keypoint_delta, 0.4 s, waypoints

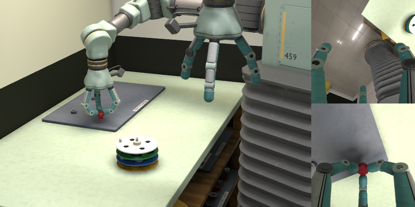R -180 586 1514, 0 100 0, 23 0 -97, 20, tips 0 -19 133, 16 8 133, -15 9 133. L 115 308 963, 0 100 0, -70 0 72, 142, tips 0 82 147, 71 -41 147, -71 -41 147. Base. Camera 1430, 0 34 94, 100 1 0

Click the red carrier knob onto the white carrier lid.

R552471395503499485496499514t500514491i481490486m518490486 L500500500 B500500500
